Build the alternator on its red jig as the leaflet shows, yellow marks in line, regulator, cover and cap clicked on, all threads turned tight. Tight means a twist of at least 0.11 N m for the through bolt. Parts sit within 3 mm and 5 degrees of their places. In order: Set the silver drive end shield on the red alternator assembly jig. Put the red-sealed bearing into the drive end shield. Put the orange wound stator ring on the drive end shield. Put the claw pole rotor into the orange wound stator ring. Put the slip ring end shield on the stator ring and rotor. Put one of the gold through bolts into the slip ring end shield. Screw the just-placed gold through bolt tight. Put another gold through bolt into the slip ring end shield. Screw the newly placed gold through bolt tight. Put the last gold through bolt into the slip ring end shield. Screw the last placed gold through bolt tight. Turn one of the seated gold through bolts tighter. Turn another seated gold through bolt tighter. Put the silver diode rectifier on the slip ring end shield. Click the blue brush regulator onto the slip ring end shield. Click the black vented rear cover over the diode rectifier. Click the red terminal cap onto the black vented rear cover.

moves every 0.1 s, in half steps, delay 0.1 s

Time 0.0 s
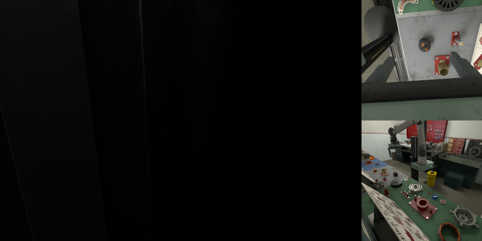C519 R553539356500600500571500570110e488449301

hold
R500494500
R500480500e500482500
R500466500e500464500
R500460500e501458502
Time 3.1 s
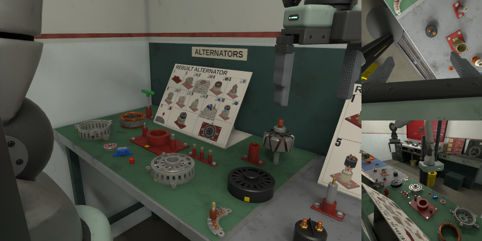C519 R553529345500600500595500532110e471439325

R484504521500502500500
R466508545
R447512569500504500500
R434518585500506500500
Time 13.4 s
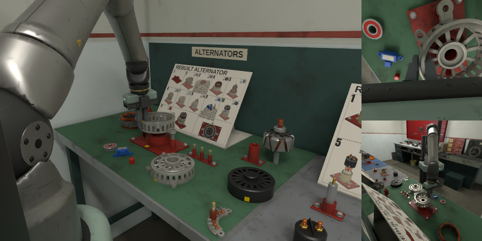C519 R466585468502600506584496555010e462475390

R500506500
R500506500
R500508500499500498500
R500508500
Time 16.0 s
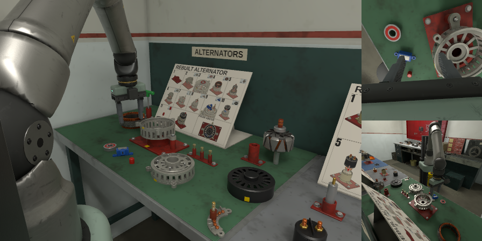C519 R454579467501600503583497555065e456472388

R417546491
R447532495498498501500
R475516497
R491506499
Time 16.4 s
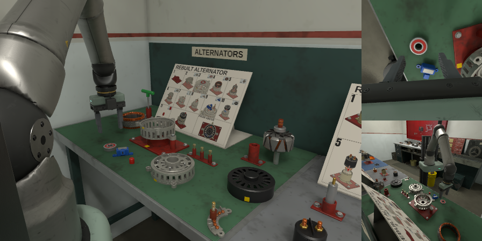C519 R437587465500600500583500557065e448476392

hold
hold
R500520500
R500540500
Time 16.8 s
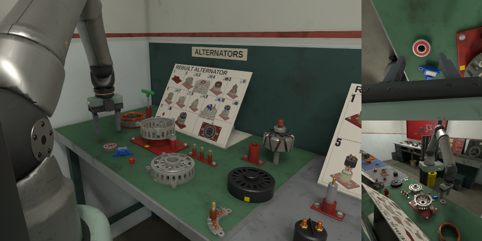C519 R436588465500600500582500557065e448477392

R500552500
R500552500
R500546500
R500534500
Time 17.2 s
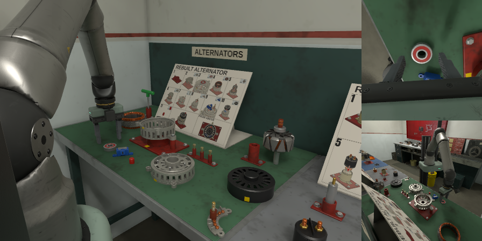C519 R436600465500600500582500557065e447484396

R500516500
R500504500
hold
R502500499500500500460
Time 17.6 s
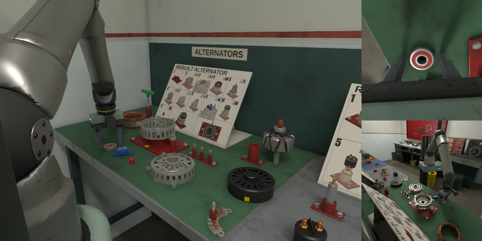C519 R436603465500600500582500557065e447485397

R502500499500500500460
R500500500500500500460
R500500500500500500490
R500500500500500500490
R500500500500500500490
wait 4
R503476501
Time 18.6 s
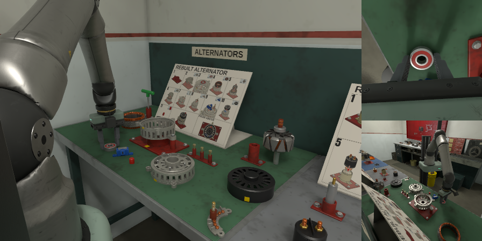C519 R436603465500600500582500557046e447485397

R510450503
R524436506
R540434509
R555428516
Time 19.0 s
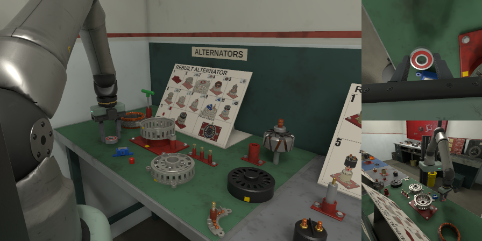C519 R440592466500600500582500557046e450478393

R564426516
R564438516
R560456516
R565478518
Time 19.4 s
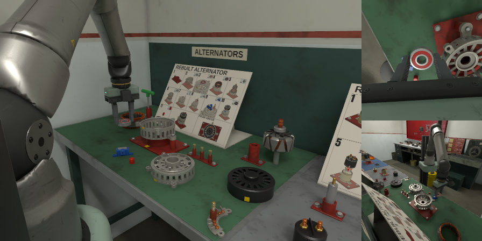C519 R452579468500600500582500557046e456475390

R576490520
R582498520
R580502519
R567516518
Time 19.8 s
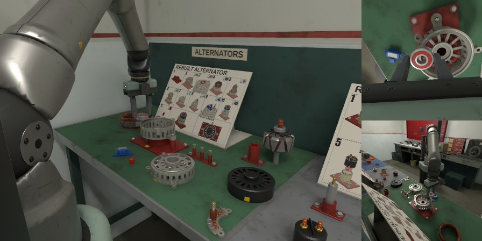C519 R468576473500600500582500557046e464477392

R550530513
R526540507
R510540503
R502524499
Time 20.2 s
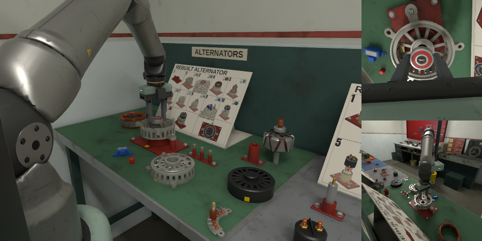C519 R479583475500600500582500557046e469485395

hold
R500500500
hold
hold
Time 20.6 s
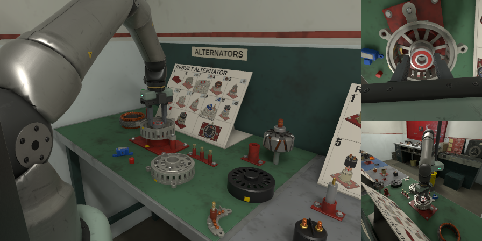C519 R480585476500600500582500557046e469485396

R498502501
R498508501
R500510500
R500510500
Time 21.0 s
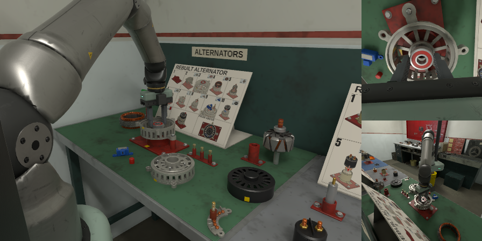C519 R479586476500600500582500557046e469486396

R500510500
R500510500
R500510500
R500510500
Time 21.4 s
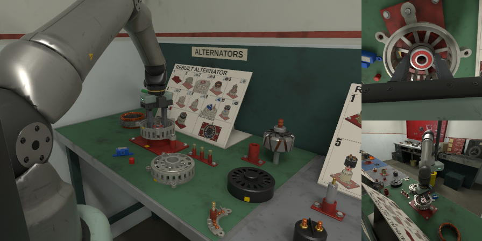C519 R479589476500600500582500557046e469487396

R500510500
R500512500
hold
R500500500
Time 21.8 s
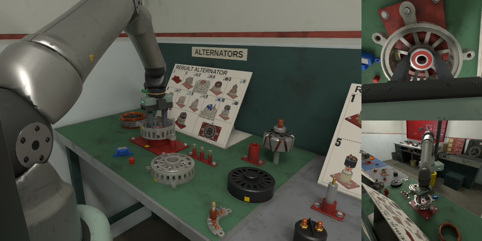C519 R479591476500600500582500557046e470488397

hold
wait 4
R500500500499500498518
hold
hold
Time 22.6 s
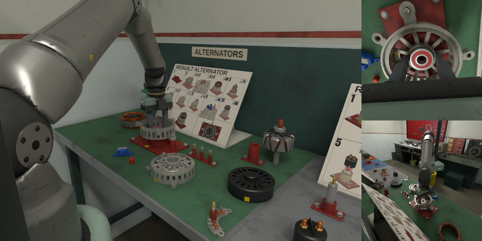C519 R479591476500600500582500557064e469488397

hold
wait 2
R500472500
R497446503501500502500
R486438514504500505500
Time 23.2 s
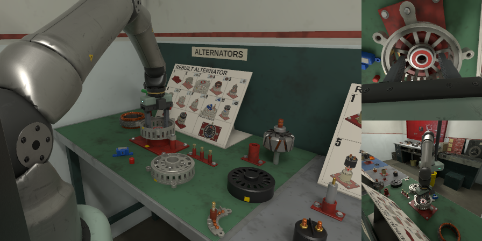C519 R479586476500600500582500557064e469485396

R471446530509500507526
R452470548514500510500
R435494565520500514500
R422510581526500518500
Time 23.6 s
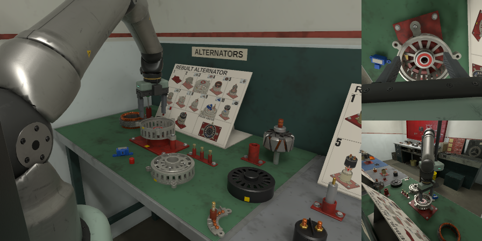C519 R471577484494599509582500557090e467486396

R412512591529500519500
R408514595531502520500
R408518595532502522500
R411516593531500520500
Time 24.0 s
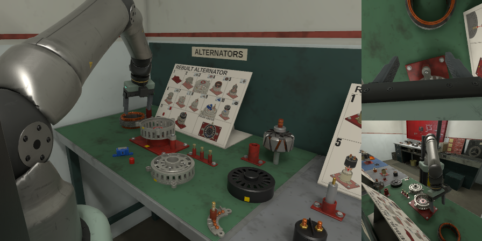C519 R454580502482595527583500556090e465493401

R416516589529500519500
R432512569523500517500
R456508547517500511500
R479502525510500505500
